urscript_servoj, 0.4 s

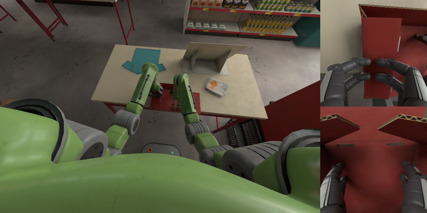R joints -17 5 30 66 137 124 -27, 508 -67 15, 0 0 -100, -100 -1 0, 126, tips 19 -74 147, 18 74 146, -18 74 147, -18 -74 147. L joints -11 -10 67 42 46 -122 144, 512 94 69, 0 -8 -100, 0 -100 8, 10, tips 18 13 128, 18 -13 130, -18 -14 130, -18 11 128. Torso joints 746. Base. Camera 90 8 771, 42 5 -91, 11 -99 0
servoj([-0.2928, 0.0860, 0.5191, 1.1449, 2.3850, 2.1725, -0.4744]) # right
rq_move(0) # right
set_thumb([0.019, -0.074, 0.147]) # right
set_index([0.018, 0.074, 0.146]) # right
set_middle([-0.018, 0.074, 0.147]) # right
set_ring([-0.018, -0.074, 0.147]) # right
servoj([-0.1925, -0.1669, 1.1712, 0.7264, 0.8114, -2.1236, 2.5103]) # left
rq_move(235) # left
set_thumb([0.018, 0.013, 0.128]) # left
set_index([0.018, -0.013, 0.130]) # left
set_middle([-0.018, -0.014, 0.130]) # left
set_ring([-0.018, 0.011, 0.128]) # left
set_torso([0.746])
set_base([0.000, 0.000, 0.0000])

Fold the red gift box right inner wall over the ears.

servoj([-0.2943, 0.0835, 0.4989, 1.1425, 2.4001, 2.1430, -0.4552]) # right
set_thumb([0.018, -0.072, 0.147]) # right
set_index([0.018, 0.074, 0.147]) # right
set_middle([-0.018, 0.073, 0.148]) # right
set_ring([-0.018, -0.073, 0.147]) # right
servoj([-0.1713, -0.1701, 1.1730, 0.7241, 0.8460, -2.1081, 2.4866]) # left
rq_move(212) # left
set_thumb([0.018, 0.021, 0.133]) # left
set_index([0.018, -0.017, 0.131]) # left
set_middle([-0.018, -0.017, 0.131]) # left
set_ring([-0.018, 0.023, 0.133]) # left
set_torso([0.745])
set_base([0.000, 0.000, -0.0004])
